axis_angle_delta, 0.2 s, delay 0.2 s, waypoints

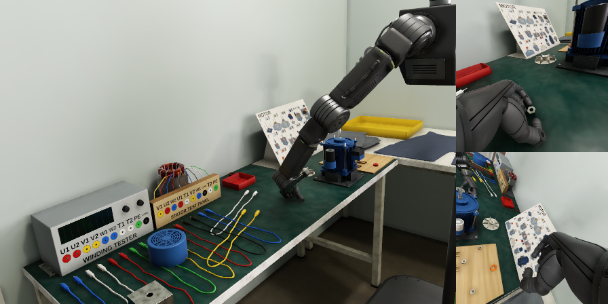R 508 -316 321, 0 0 -100, 76 65 0, 13, tips 14 22 90, 14 57 92, 5 37 62, -8 34 55, -18 33 50. L 434 245 -1, -23 -50 -84, -87 49 -5, 17, tips 14 -17 90, 14 -58 91, 5 -37 61, -8 -34 53, -18 -33 47. Base. Camera -338 1377 627, 68 -67 -29, -72 -69 -8

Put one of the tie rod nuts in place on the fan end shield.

right position: 0.0 0.0 0.0; rotation: 0.21 -0.74 -0.64 0.8; gripper: 1.3; thumb: 0.0 0.0 0.1; index: 0.0 0.0 0.0; middle: 0.0 0.0 0.0; little: 0.0 0.0 0.0
left position: 0.0 0.6 0.8; rotation: 0.82 -0.48 -0.32 18.0; gripper: 1.5; thumb: 0.0 -0.4 0.1; index: 0.0 0.0 0.0; middle: 0.0 0.0 0.0; ring: 0.0 0.0 0.2; little: 0.1 0.0 0.3
base: 0.0 0.0 0.0
